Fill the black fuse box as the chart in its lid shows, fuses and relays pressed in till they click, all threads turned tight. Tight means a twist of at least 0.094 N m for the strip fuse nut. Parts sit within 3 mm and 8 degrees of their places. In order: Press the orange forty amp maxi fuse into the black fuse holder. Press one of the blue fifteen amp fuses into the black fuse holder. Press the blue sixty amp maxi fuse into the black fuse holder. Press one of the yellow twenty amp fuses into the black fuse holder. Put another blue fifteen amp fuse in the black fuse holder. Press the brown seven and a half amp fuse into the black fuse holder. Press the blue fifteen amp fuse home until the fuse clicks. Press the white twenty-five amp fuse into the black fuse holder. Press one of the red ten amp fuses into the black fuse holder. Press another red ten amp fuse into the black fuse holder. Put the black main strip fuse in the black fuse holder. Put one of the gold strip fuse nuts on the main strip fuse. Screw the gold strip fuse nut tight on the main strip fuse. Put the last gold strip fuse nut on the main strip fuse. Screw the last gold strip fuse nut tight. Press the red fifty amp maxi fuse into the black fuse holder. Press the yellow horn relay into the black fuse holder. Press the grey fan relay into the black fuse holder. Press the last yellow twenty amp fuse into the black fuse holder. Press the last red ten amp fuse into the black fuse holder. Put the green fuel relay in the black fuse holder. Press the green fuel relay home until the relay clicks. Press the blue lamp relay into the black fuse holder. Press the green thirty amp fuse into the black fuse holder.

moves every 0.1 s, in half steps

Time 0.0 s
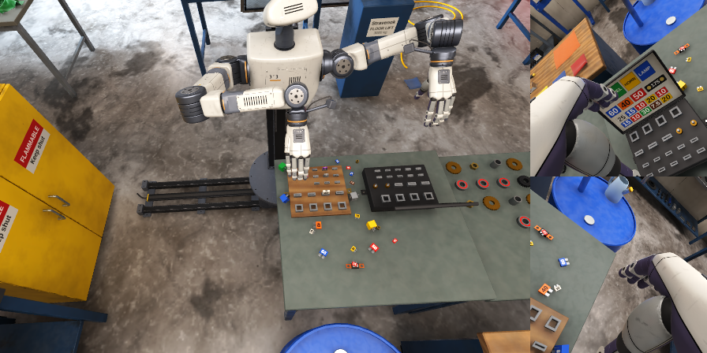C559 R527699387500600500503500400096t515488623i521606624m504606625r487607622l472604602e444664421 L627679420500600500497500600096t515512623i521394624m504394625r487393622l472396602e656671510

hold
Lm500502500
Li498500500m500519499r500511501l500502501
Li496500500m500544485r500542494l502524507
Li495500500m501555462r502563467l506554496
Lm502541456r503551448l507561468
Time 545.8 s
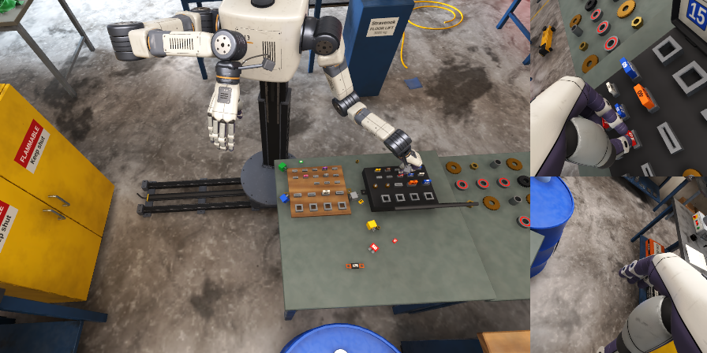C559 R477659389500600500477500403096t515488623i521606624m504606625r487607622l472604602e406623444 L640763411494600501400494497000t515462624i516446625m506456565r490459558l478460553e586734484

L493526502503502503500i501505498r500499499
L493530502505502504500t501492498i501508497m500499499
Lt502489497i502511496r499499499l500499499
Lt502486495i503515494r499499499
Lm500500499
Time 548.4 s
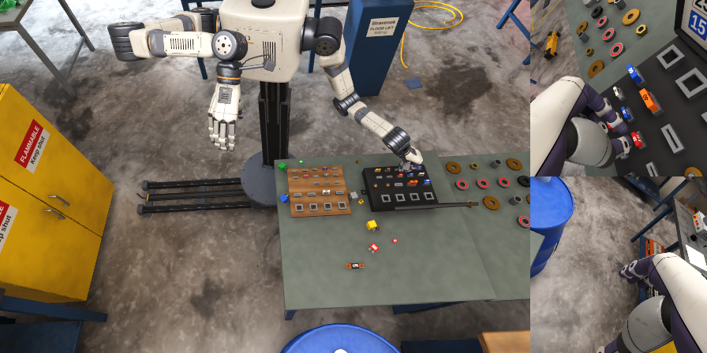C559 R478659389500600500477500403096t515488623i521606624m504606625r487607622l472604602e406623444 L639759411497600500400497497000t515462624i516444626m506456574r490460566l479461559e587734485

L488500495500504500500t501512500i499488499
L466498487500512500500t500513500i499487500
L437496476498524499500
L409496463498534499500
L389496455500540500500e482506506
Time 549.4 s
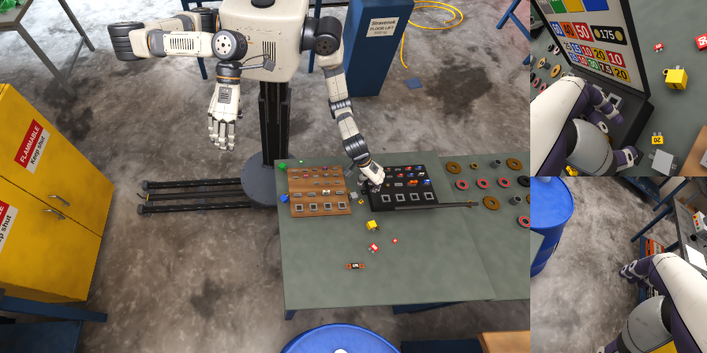C559 R478659389500600500477500403096t515488623i521606624m504606625r487607622l472604602e406623444 L596756391499600500414499551016t515475624i515432625m506456574r490460566l479461559e580737482

L435500397500548500500
L459500383499546502500
L476500376499544502500e517472410
L481500372497544500500e517464405
L484500372497542500500
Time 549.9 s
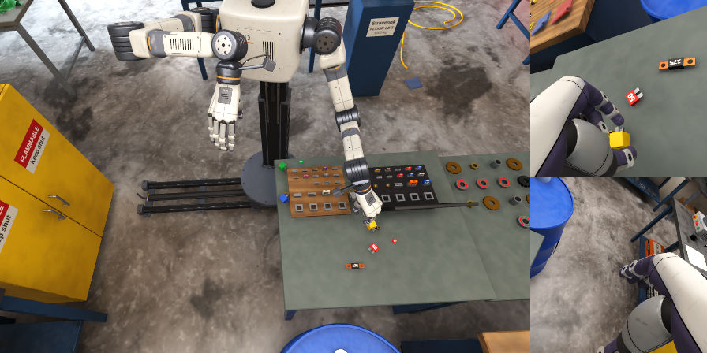C559 R478659389500600500477500403096t515488623i521606624m504606625r487607622l472604602e406623444 L585756360499600501443499582016t515475624i515432625m506456574r490460566l479461559e583731459

L484500372497542500500
L484498372497544500500
L484500372499544502500
L487520388497544500500
L489556416497546500500
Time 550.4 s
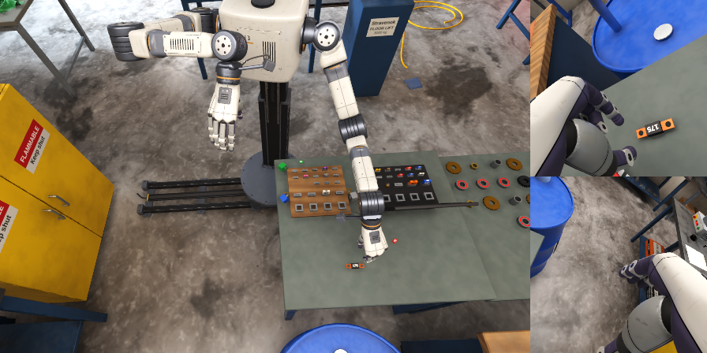C559 R477659389500600500477500403096t515488623i521606624m504606625r487607622l472604602e406623444 L581759325500600501485499599016t515475624i515432625m506456574r490460566l479461559e581716433

L494576451498540499500
L501568480497524500500
L503548497497512500500
L503524503
hold
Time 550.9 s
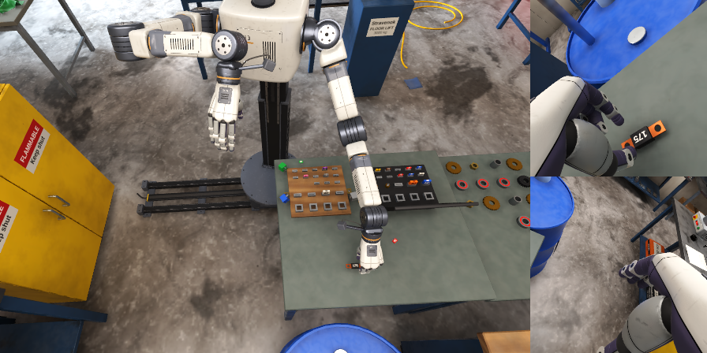C559 R478659389500600500477500403096t515488623i521606624m504606625r487607622l472604602e406623444 L581772321500600500501500600016t515475624i515432625m506456574r490460566l479461559e577710425

hold
hold
L492518501
L485536503
L486540501
L493532499
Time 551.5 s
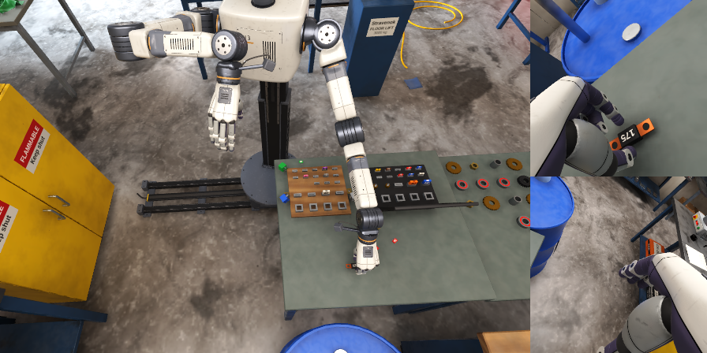C559 R478659389500600500477500403096t515488623i521606624m504606625r487607622l472604602e406623444 L579777321500600500501500600016t515475624i515432625m506456574r490460566l479461559e575710425

L498518499
hold
hold
Lt500495500i500505500
hold
Lt500495500i500505500
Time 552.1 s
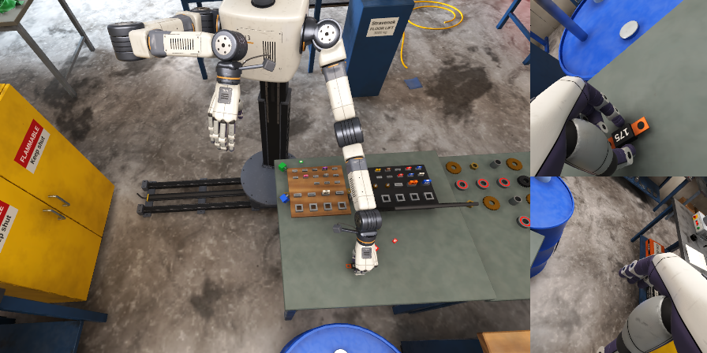C559 R478659389500600500477500403096t515488623i521606624m504606625r487607622l472604602e406623444 L578780321500600500501500600011t515472624i515435626m506456574r490460566l479461559e574710424

Lt500496500i500505500
Lt500496500i500505500
Lt500496500i500506500
Lt501496499i501505498m500500499
Lt501491497i502510496m500500497r500499498l500499498
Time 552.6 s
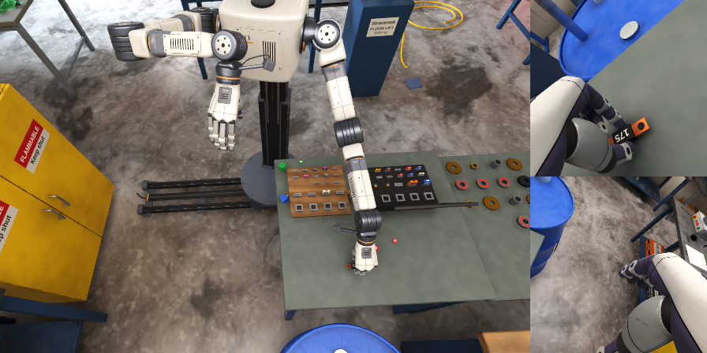C559 R478659389500600500477500403096t515488623i521606624m504606625r487607622l472604602e406623444 L578780321500600500501500600006t515469625i515439626m506456574r490460566l479461559e574710424

Lt501486495i502514494r500500497l501500497
L500492500m500500497r500500497l501500497
L500480500t501485496i502513496m500500497r500500497l501499498
L500468500m500500497r500500497l500500498
L502464501m500500497r500500497l500500498
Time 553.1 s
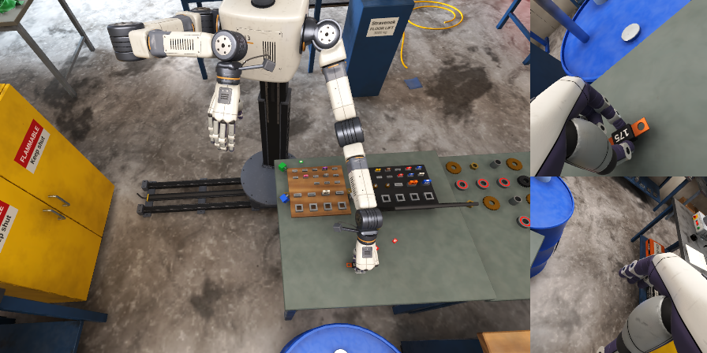C559 R478659389500600500477500403096t515488623i521606624m504606625r487607622l472604602e406623444 L578776321500600500501500600005t515468624i515439625m506456569r490460561l479460555e575711425

L500474500
L500492500502500501500m500500497r500499497l500499498
hold
hold
L503496518m500500497r500499498l500499498
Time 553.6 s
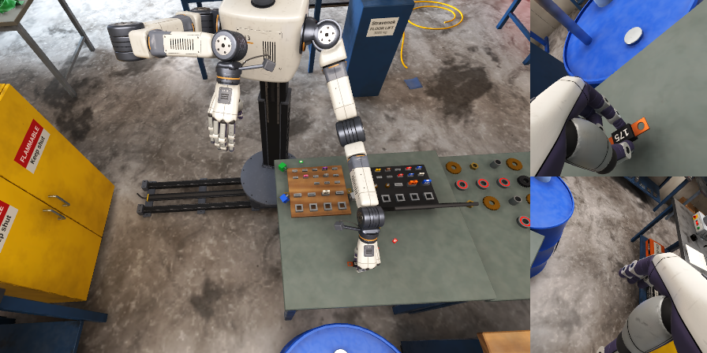C559 R478659389500600500477500403096t515488623i521606624m504606625r487607622l472604602e406623444 L578773321500600500501500600005t515468624i515439625m506456566r490459558l479460553e576711426

L508490540
L511486561498498499500
L514482571m500499499r499499499
L514482580
L516480587
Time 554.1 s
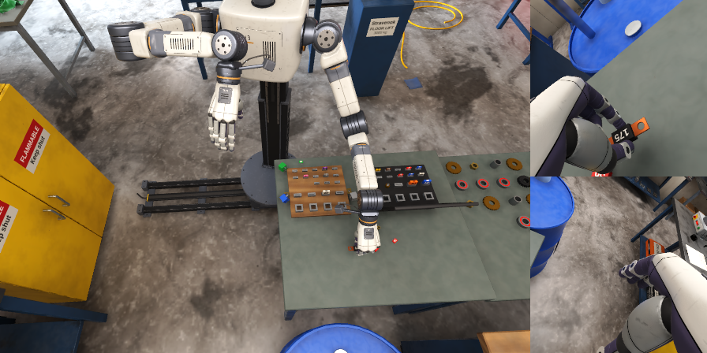C559 R478659389500600500477500403096t515488623i521606624m504606625r487607622l472604602e406623444 L581769337501600499500501600005t515468624i515439625m507455563r490458556l478459551e586722443

L517478595500498500500
L518476601
L518474606
L521474609500500500500
L524476609498498499500
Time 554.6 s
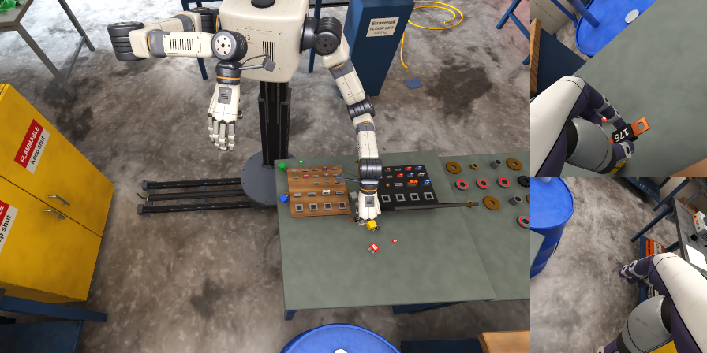C559 R478659389500600500477500403096t515488623i521606624m504606625r487607622l472604602e406623444 L585763364501600498499502600005t515468624i515439625m507455563r490458556l478459551e598726470

L527478605
L536480600
L548484595
L568490580500498500500
L587498564498498499500e523472576
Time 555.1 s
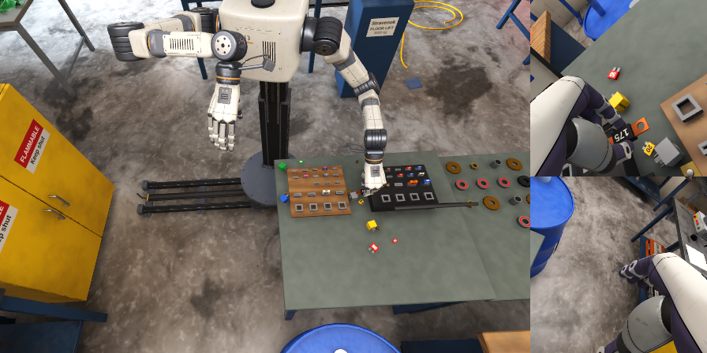C559 R477659389500600500477500403096t515488623i521606624m504606625r487607622l472604602e406623444 L596758390502600497497503600005t515468624i515439625m507455563r490458556l478459551e607721496

L595506548
L594512537501498498500
L569518521
L541522513
L519516505
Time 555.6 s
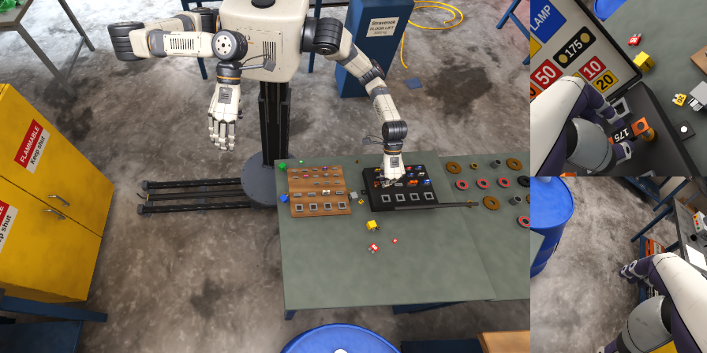C559 R478659389500600500477500403096t515488623i521606624m504606625r487607622l472604602e406623444 L616761399503600497497503600005t515468624i515439625m507455563r490458556l478459551e611716507

hold
hold
hold
L499504502499500502500
L499510502499500504500
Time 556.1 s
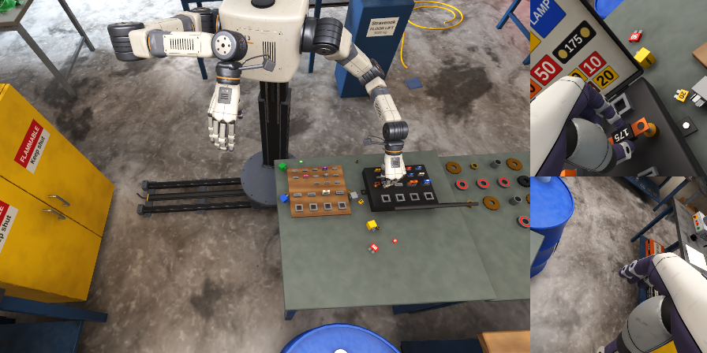C559 R478659389500600500477500403096t515488623i521606624m504606625r487607622l472604602e406623444 L617762399502600497496503600005t515468624i515439625m507455563r490458556l478459551e611716507

L499514502499500504500
L498516499
L498518499
L500516500
L500510500
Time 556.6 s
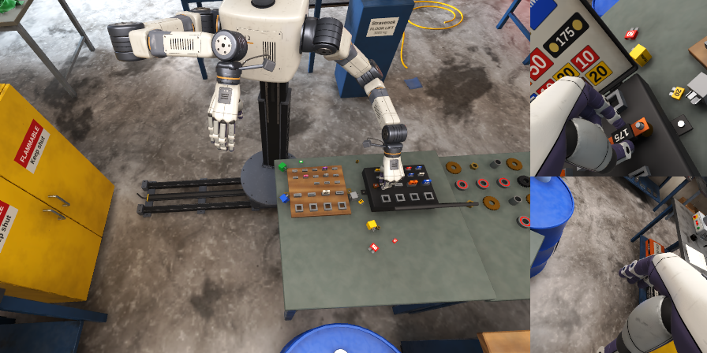C559 R478659389500600500477500403096t515488623i521606624m504606625r487607622l472604602e406623444 L616766399500600496496504600005t515468624i515439625m507455563r490458556l478459551e609717507

hold
hold
Lt502490497i502511497r500499500
Lt501497499i501504499
Lt500501500i500499500r500501500
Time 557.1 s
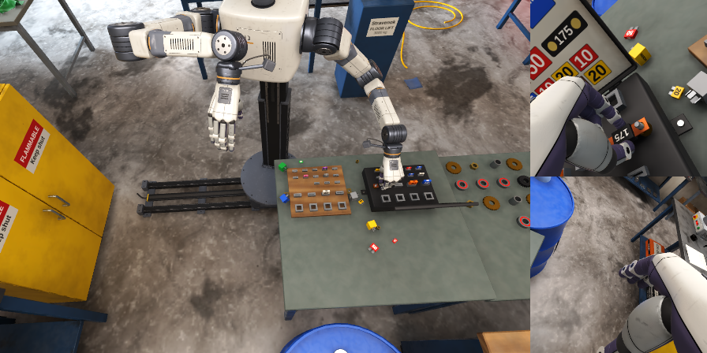C559 R478659389500600500477500403096t515488623i521606624m504606625r487607622l472604602e406623444 L616767399501600496496504600007t515469624i516439626m507455563r490457556l478459551e609717507

Lt500503500i499497500r500501500
Lt500504500i499496500
hold
Lm500501503r500501502l500501501
Lm500502504r500501503l500501503
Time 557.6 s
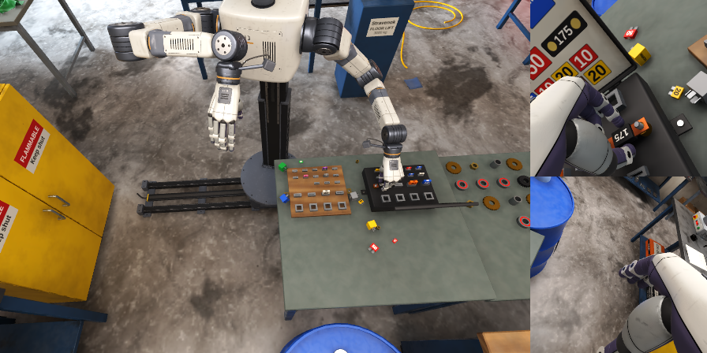C559 R478659389500600500477500403096t515488623i521606624m504606625r487607622l472604602e406623444 L616767399501600496496504600012t515473624i515434626m507456564r490459557l478459552e609717507

L500498500m500501507r500501507l501503504
L500486500l501501505
L500472500r500500504
L500464500m500500502r500499503l500500502
L500466500m500500502r500500502l500500502
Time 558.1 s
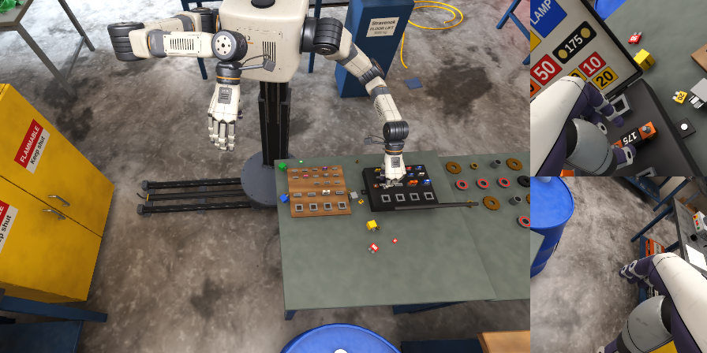C559 R478659389500600500477500403096t515488623i521606624m504606625r487607622l472604602e406623444 L616761399501600496496504600012t515473624i515434626m507457571r490459564l478461557e611716507

L500480500m500500502r500500502
Lm500500502l501500502
Lm500500502
hold
L500496500t500499500
L500478500500506500500
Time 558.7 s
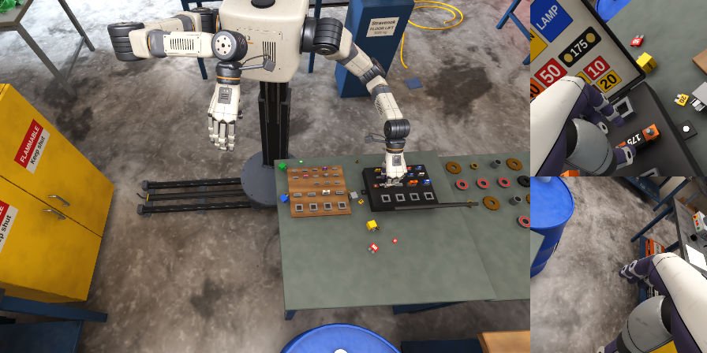C559 R478659389500600500477500403096t515488623i521606624m504606625r487607622l472604602e406623444 L616759399500600496497504600012t515472624i515434626m507457574r490459566l479461559e611715507

L499458504500514500500
L491438526503524500500
L482428553503534500500
L472448583503536500500
L464478606503536500500
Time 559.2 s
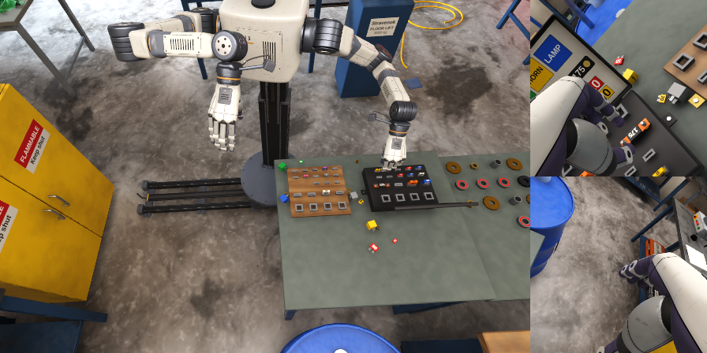C559 R478659389500600500477500403096t515488623i521606624m504606625r487607622l472604602e406623444 L612745412501600498523502597011t515472624i515434626m507457574r490459566l479461559e617705515

L462498614503534500500e450498594
L463510610502534501500e418530583
L467542592502538501500e426526564
L475576570503540500500e458506541
L487600541504538501500e485506511
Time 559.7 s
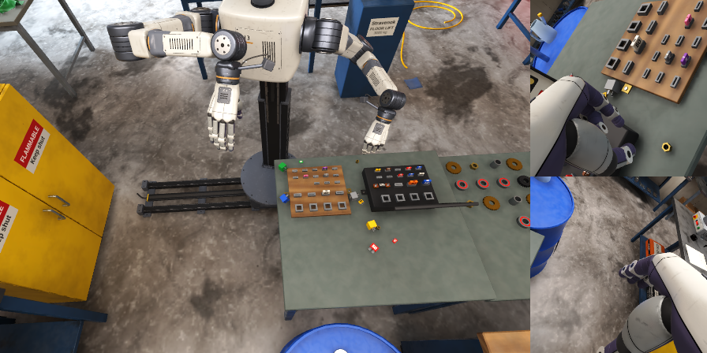C559 R477659389500600500477500403096t515488623i521606624m504606625r487607622l472604602e406623444 L603755437501600499554500584011t515472624i515434626m507457574r490459566l479461559e602707534

L497606513503532503500
L500588500502520501500
L500562500500512500500
L497530500
hold
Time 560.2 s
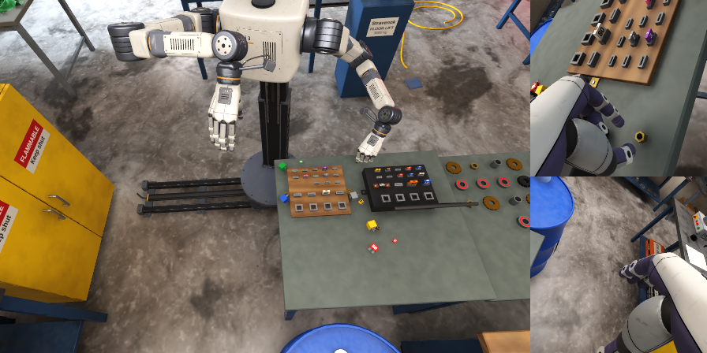C559 R478659389500600500477500403096t515488623i521606624m504606625r487607622l472604602e406623444 L603772437500600500565500576011t515472624i515434626m507457574r490459566l479461559e602710531

hold
hold
L497518503501508498500
L494534508501516498500
L494536508500512500500
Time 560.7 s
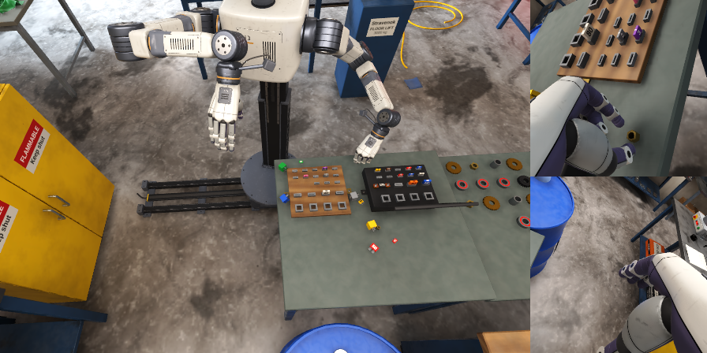C559 R478659389500600500477500403096t515488623i521606624m504606625r487607622l472604602e406623444 L602777438500600500570500571011t515472624i515434626m507457574r490459566l479461559e602711530

L496530505
L499518502500502500500
hold
hold
Lt500496500i501506500
hold
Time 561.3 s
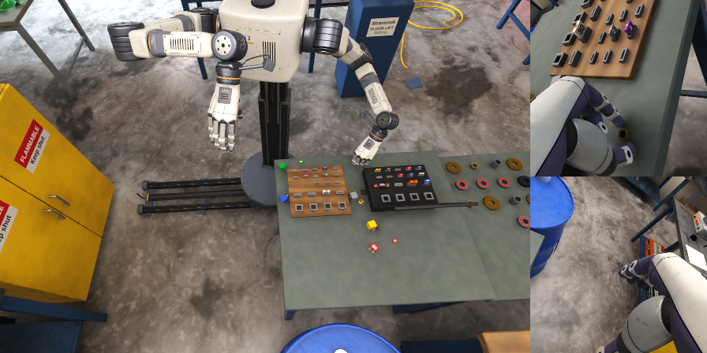C559 R478659389500600500477500403096t515488623i521606624m504606625r487607622l472604602e406623444 L602780438500600500571500570010t515471624i515435626m507457574r490459566l479461559e602712529

Lt500496500i501507500
Lt500496500i500507500
Lt500496500i500507500
Lt500498500
L500502500t500495498i501507497
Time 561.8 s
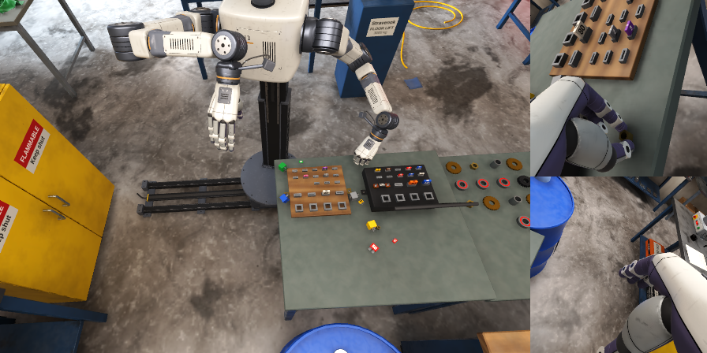C559 R477659389500600500477500403096t515488623i521606624m504606625r487607622l472604602e406623444 L602780438500600500571500570003t515467625i516442627m507457574r490459566l479461559e602712529

Lt501489496i502512495m500500497r500500497l500500498
L500500500t502484495i503514494
L500492500t502485495m500500497r500500497l501500497
L500480500t502485495m500500497r500500497l501499497
L500468500i502514494m500500497
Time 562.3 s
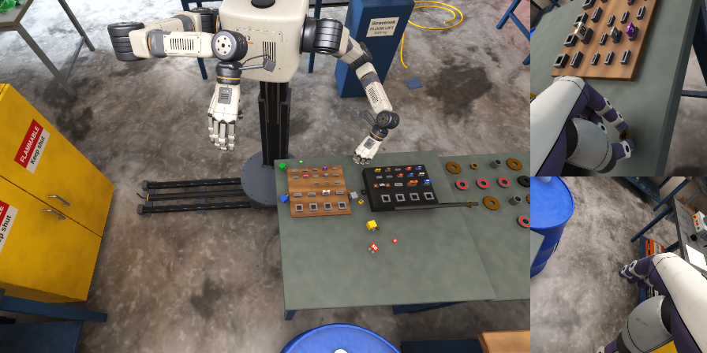C559 R478659389500600500477500403096t515488623i521606624m504606625r487607622l472604602e406623444 L602778438500600500571500570001t515466624i517444626m507457570r490460562l479461556e602711529

L500464500i501515494m500500497r500500497l500500498
L500476500t502486496m500500497r500500497l500500498
L500492500
Lm500500497r500499497l500499498
hold
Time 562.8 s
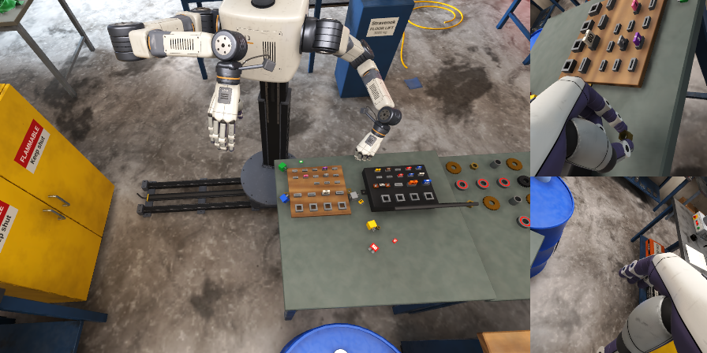C559 R478659389500600500477500403096t515488623i521606624m504606625r487607622l472604602e406623444 L602773438500600500571500570001t515466624i516444626m507456566r490459558l479460553e603709530

L500498500500498500500
L500486500500488500500m500499498r500499499l500499499
L500474500500476500500
L500462500500464500500
L500454497498454499500t503486495r499499499l500499499
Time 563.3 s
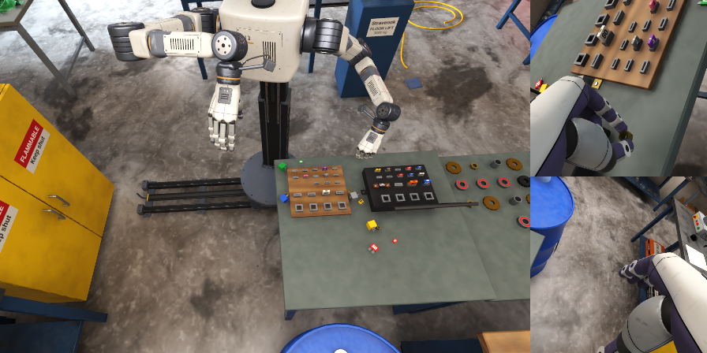C559 R478659389500600500477500403096t515488623i521606624m504606625r487607622l472604602e406623444 L602768438500600500559500581001t515466624i516444626m507455563r490458557l478459551e600709534

L502452494498450499500
L505456491498448499500e455516520
L507462485500448500500e455526507
L510466482500448500500e457534495
L513470475498448499500e459540481
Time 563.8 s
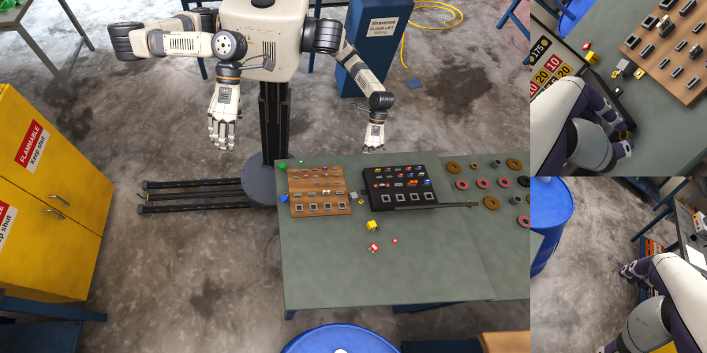C559 R478659389500600500477500403096t515488623i521606624m504606625r487607622l472604602e406623444 L603757435501600500516500599001t516466624i516444626m507455563r489457556l478458551e589714538

L517474470498444499500e474534475
L521480463500442500500e503522469
L523488457500440500500e509526455
L527492449500440497500
L528496445500440497500e476558420
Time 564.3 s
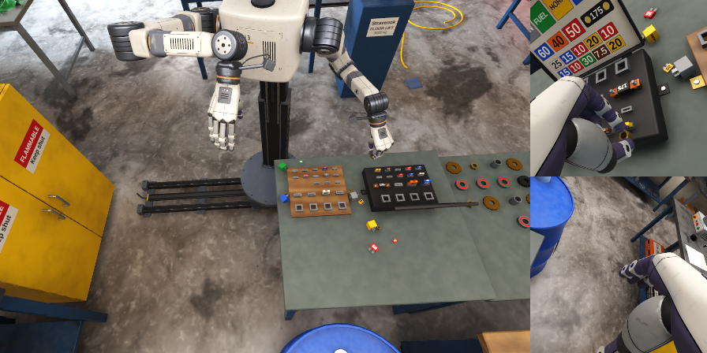C559 R478659389500600500477500403096t515488623i521606624m504606625r487607622l472604602e406623444 L608752427502600500468501595001t516466624i516444626m507455563r489457556l478458551e586723527

L529500443498440499500e480552411
L529500443498440499500e482546407
L532500443498438499500
L533500442498438499500
L531502440498438499500
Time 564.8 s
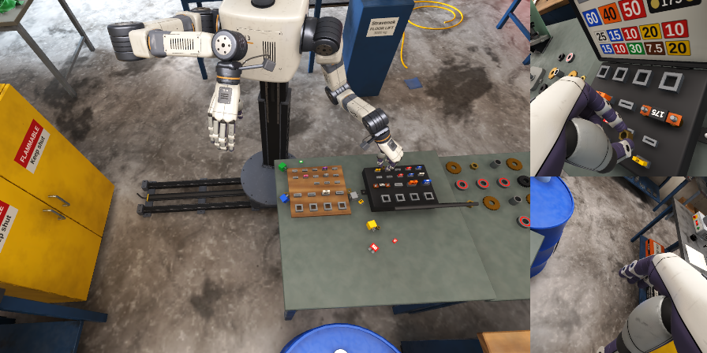C559 R478659389500600500477500403096t515488623i521606624m504606625r487607622l472604602e406623444 L618752410502600499419502558001t516466624i516444626m507455563r489457556l478458551e580736500

L529504443498438496500
L523516454500438497500e476508404
L514530470498442499500e484502432
L509540486498456499500e484502463
L503540497498474499500
